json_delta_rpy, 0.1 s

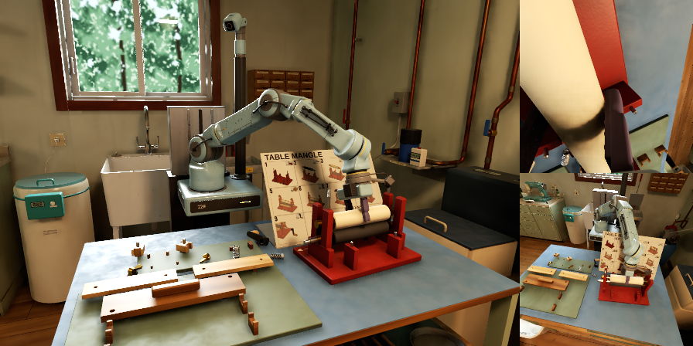R 736 297 131, 38 3 -92, 92 7 38, 52. Base. Camera 1431 -261 454, -91 33 -23, 34 94 1

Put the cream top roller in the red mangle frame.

{"arm": {"grip": 0.81}}
